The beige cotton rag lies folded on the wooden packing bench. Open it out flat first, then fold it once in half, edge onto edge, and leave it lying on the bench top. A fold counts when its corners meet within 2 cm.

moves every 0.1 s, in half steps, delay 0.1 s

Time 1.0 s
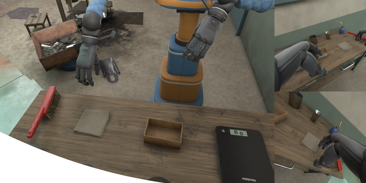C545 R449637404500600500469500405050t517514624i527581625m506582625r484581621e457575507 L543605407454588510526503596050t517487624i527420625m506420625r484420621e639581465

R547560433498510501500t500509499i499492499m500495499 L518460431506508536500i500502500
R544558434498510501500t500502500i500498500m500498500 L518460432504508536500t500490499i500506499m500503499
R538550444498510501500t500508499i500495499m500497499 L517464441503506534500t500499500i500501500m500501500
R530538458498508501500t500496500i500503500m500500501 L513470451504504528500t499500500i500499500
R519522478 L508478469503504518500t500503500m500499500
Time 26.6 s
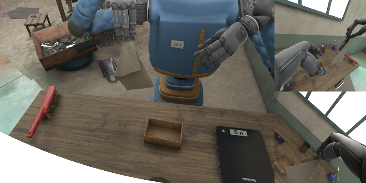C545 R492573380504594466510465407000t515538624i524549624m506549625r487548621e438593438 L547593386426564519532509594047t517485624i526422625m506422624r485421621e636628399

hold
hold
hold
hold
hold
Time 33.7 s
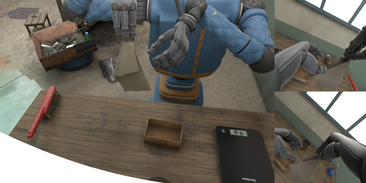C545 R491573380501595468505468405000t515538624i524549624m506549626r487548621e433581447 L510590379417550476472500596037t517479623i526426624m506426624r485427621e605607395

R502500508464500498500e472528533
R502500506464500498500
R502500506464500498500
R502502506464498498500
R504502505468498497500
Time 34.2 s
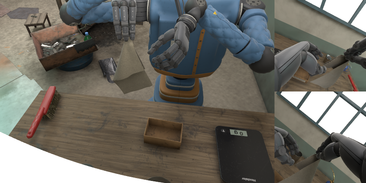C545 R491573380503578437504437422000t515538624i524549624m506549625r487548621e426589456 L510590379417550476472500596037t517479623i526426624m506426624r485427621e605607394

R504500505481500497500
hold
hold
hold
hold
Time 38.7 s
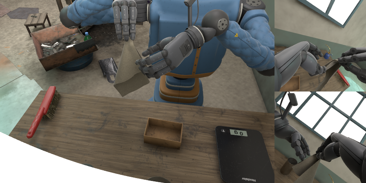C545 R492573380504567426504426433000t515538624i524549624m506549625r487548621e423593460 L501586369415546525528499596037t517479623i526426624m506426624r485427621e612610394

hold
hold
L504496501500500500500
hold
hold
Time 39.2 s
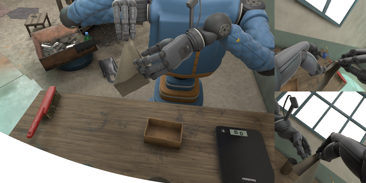C545 R492573380504567426504426433000t515538624i524549624m506549625r487548621e423593460 L500585368415545529532500595037t517479623i526426624m506426624r485427621e611610394

L503498503
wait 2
L499500502
L492502502499500498500
L490508503
L497516503
L501522504
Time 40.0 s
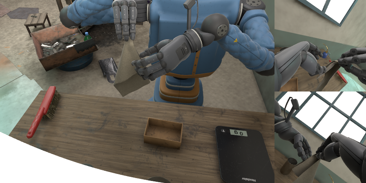C545 R492573380504567426504426433000t515538624i524549624m506549625r487548621e423593460 L499587368416546529532500595037t517479623i526426624m506426624r485427621e610610394

L503522503
L503522503
L502522501
L504520501
L504520501
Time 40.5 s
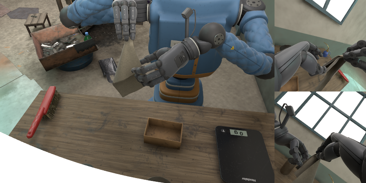C545 R492573380504567426504426433000t515538624i524549624m506549625r487548621e423593460 L498593368416546529532500595037t517479623i526426624m506426624r485427621e611615395

L505514503
L505510503
L502504501
hold
hold
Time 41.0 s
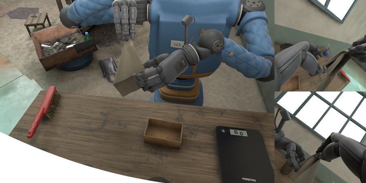C545 R492573380504567426504426433000t515538624i524549624m506549625r487548621e423593460 L499598368416546529532500595037t517479623i526426624m506426624r485427621e612618395

L503496503
hold
hold
hold
hold
hold
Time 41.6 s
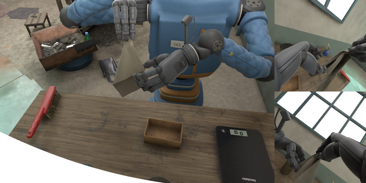C545 R492573380504567426504426433000t515538624i524549624m506549625r487548621e423593460 L499598368416546529532500595037t517479623i526426624m506426624r485427621e612618395

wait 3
Lt500499500i500502500m500502500r500503500
Lt500496500i500504500m500505500r500505500
Li500504500r500505500
Lt500496500i500504500m500505500r500505500
Lt500497500i500504500m500505500r500505500
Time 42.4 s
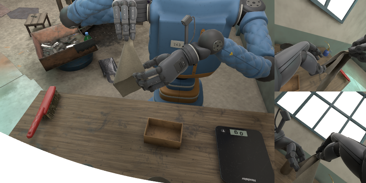C545 R492573380504567426504426433000t515538624i524549624m506549625r487548621e423593460 L499598368416546529532500595030t517477623i526430624m506430624r485431621e612618395

Lt500497500i500504500m500505500r500505500
Lt500497500i500504500m500505500r500505500
Lt500497500i500504500m500505500r500505500
Lt500497500i500504500m500505500r500505500
Lt500497500i500504500m500505500r500505500
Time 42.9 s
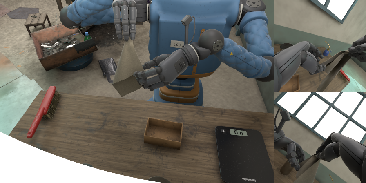C545 R492573380504567426504426433000t515538624i524549624m506549625r487548621e423593460 L499598368416546529532500595020t517473623i525435624m506438625r486438621e612618395

Lt500496500i500504500m500505500r500505500
Lt500496500i500504500m500505500r500506500
Lt500496500i500505500m500505500r501506500
Lt500496500i500505500m500505500r501506500
Lt500496500i500505500m500505500r501506500
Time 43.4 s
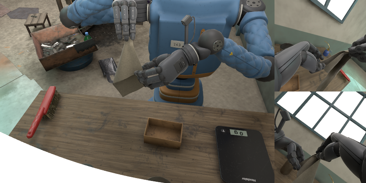C545 R492573380504567426504426433000t515538624i524549624m506549625r487548621e423593460 L499598368416546529532500595008t517467623i525441625m506445625r487446621e612618395

Lt500496500i500505500m500505500
Lt500496500i500505500m500505500
Lt500496501i500505500
Lt500495500i500505499
Lt500494499
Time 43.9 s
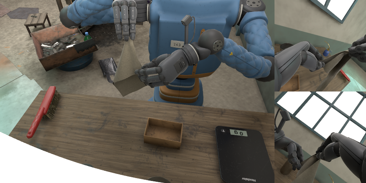C545 R492573380504567426504426433000t515538624i524549624m506549625r487548621e423593460 L499598368416546529532500595000t517463624i524448625m506452625r487452621e612618395

Lt500494499i500503499
Lt501489497i499506498m500504498
Lt501482494i499510496m500506497
Lt502477490i499515494m500507495
Lm500507496
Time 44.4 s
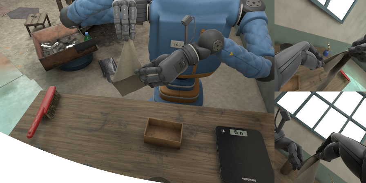C545 R492573380504567426504426433000t515538624i524549624m506549625r487548621e423593460 L499598368416546529532500595000t517461624i524448625m506452626r487452621e612618395

hold
Lt503478491
hold
hold
hold
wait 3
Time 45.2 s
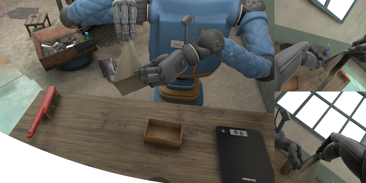C545 R492573380504567426504426433000t515538624i524549624m506549625r487548621e423593460 L499598368416546529532500595000t517461624i524449625m506452625r487452621e612618395

hold
L516488504492500492500
L529476506483500484500e521462492
L535470507482500482500
L533472507482500482500
L531476508482502482500
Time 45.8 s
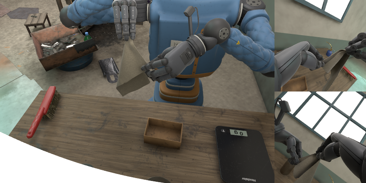C545 R492573380504567426504426433000t515538624i524549624m506549625r487548621e423593460 L505594369421557523532507594000t517461624i524449625m506453625r487452621e615612394

L527478507485502483500
L518484503491500490500
L507492502
hold
hold
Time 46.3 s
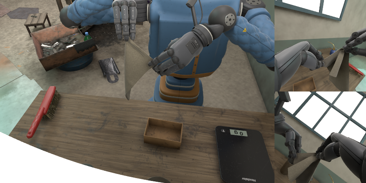C545 R492573380505567426504426433000t515538624i524549624m506549625r487548621e423593460 L509591369427567517534512593000t517461624i524449625m506453625r487452621e618605393

hold
hold
hold
hold
hold
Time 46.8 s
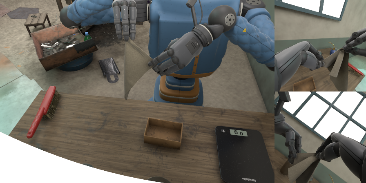C545 R492573380505567426504426433000t515538624i524549624m506549625r487548621e423593460 L509591369427566517534512593000t517461624i524449625m506453625r487452621e618605393

hold
hold
hold
hold
hold
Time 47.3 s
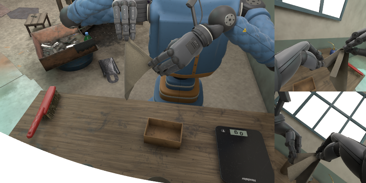C545 R492573380505567426504426433000t515538624i524549624m506549625r487548621e423593460 L509591369427566518534512593000t517461624i524449625m506453625r487452621e618605393

hold
hold
hold
Rt504521492i499489496m500494497r500501500
Rt503508497i500504501m500505499r499508501
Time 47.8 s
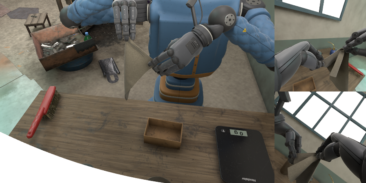C545 R492573380505567426504426433000t515538624i524549624m506549625r487548621e423593460 L509591369427566518534512593000t517461624i524449625m506453625r487452621e618605393

Rt502489499i502520502m500522502r498518501
Rt502479500i502526501m500522500r498521500
Rt502477499i502524498m500517499r498521499
Rt500486500i501513498m500510498r499513499
hold
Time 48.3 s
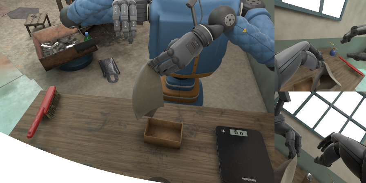C545 R492573380504567426504426433037t517519624i526574625m506571625r485572621e423593460 L509591369427566517534512593000t517461624i524449625m506453625r487452621e618605393

hold
Rt500501500
hold
hold
hold
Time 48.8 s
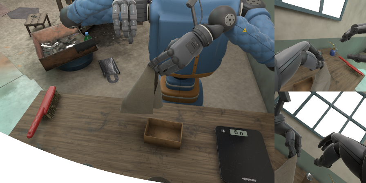C545 R492573380504567426504426433042t517518624i526576624m506576625r485576621e423593460 L509591369427566517534512593000t517461624i524449625m506453625r487452621e618605393

R493496504 L503494503498500499500
R474496510 L502486508492500492500
R449498519 L501480512487500485500
R428498526502500499500 L499478513485502483500
R425506528505496496500 L499478511485502483500
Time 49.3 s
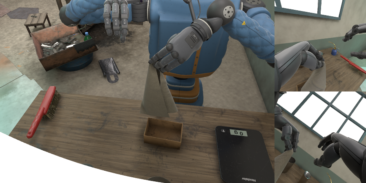C545 R483573383504567426504426433042t517518623i526576624m506576625r485576621e420595467 L509588370433573513535516592000t517461624i524449625m506453625r487452621e617601393

R444522522513490488500 L501478510485500483500
R463534517520488482500 L501478510485500483500
R477536513523488479500 L503478510485500483500
R480536512523486479500 L503478510485500485500
R481538514523486479500 L501478510484502486500
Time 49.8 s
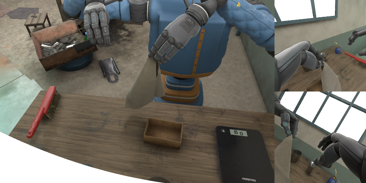C545 R471582388522576439501437422042t517518623i526576624m506576625r485576621e416597488 L509583372445584502538523589000t517461624i524449625m506453625r487452621e613591394

R481538514523486479500 L499480513483502484500
R480538512524486481500 L501480512485500483500
R480540512524486481500 L501478510485500483500
R481540514521486479500 L501480510485500483500
R483538513521486479500 L501480512485500485500
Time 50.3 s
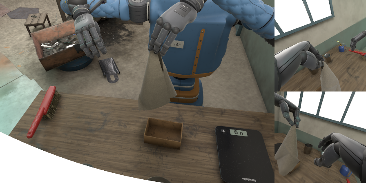C545 R466593392544580460501455411042t517518623i526576624m506576625r485576621e416598497 L509578374458590489543530585000t517461624i524449625m506453625r487452621e610582396

R482540511523486479500 L501478510485500485500
R482540511523486479500 L503480510485500483500
R480540512523486479500 L501480512485502483500e487470512
R481538514521486479500 L501480512485502485500e485466515
R485538513522486481500 L501480510485500485500
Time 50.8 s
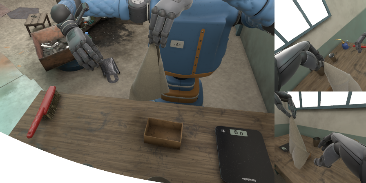C545 R460605395564575484506474404042t517518623i526576624m506576625r485576621e416598500 L509574376472593476549535580000t517461624i524449625m506453625r487452621e606573399

R488530510517490485500 L501484510486500487500
R495512505509494493500 L502488508
hold
L504496501500500500500
L502498501
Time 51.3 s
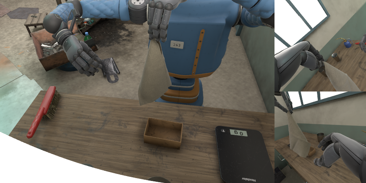C545 R458610397571570496511483402042t517518623i526576624m506576625r485576621e416600498 L509571377479593469552537577000t517461624i524449625m506453625r487452621e604568402

hold
hold
hold
hold
hold
